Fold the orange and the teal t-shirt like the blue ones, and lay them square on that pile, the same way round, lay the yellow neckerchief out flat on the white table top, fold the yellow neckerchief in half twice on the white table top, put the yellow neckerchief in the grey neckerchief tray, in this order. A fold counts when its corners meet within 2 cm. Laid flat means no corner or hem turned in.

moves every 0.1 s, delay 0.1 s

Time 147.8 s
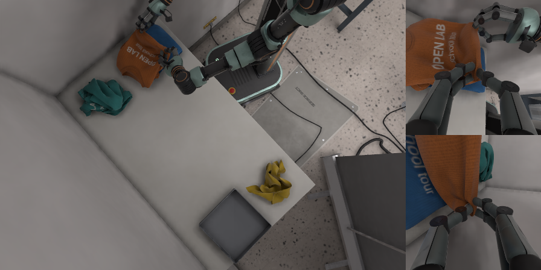C584 R437801400431544442470410468000t500492644i512506647m488507646e550744462 L463801371459555572563459567000t500512645i512495647m488495647e563743354

hold
hold
hold
hold
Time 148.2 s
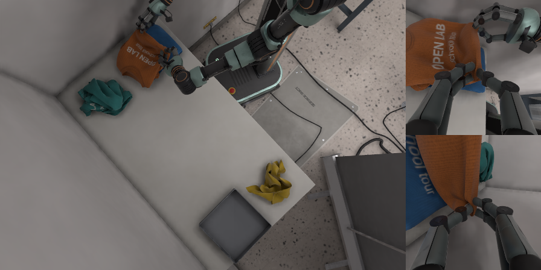C584 R437801400431544442470410468000t500492644i512506647m488507646e550744462 L463801371459555572563459567000t500512645i512495647m488495647e563743354

R502500497 L503500497 B500500499
R502500494 L504500494501499500500 B499501495
R502500489501498500500 L504500491500497500500 B499501490
R502499485501497500500 L505500488500496500500 B498502485
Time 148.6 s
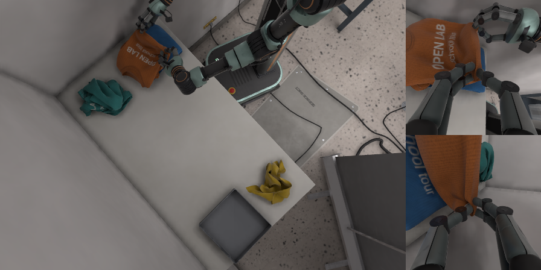C584 R437801400431544442470410469000t500492644i512506647m488507646e550744462 L463801371459555573563459566000t500512645i512495647m488495647e563743353

R503499483500496501500 L506500486500496501500 B498502482
R503500482500496501500 L507500485501496501500 B497503480
R503500483500496500500 L507500486500496500500 B497503481
R503498486500497500500 L507500489500497500500 B496502485
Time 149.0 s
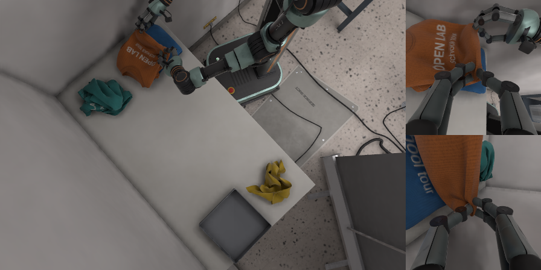C584 R436801400431544443470410468000t500492644i512506647m488507646e552745459 L462801371459555573563459566000t500512645i512495647m488495647e564744352

R504499490500497500500 L506500493 B496501491
R504499495 L505500496 B497500496
L503499499500499500500
hold
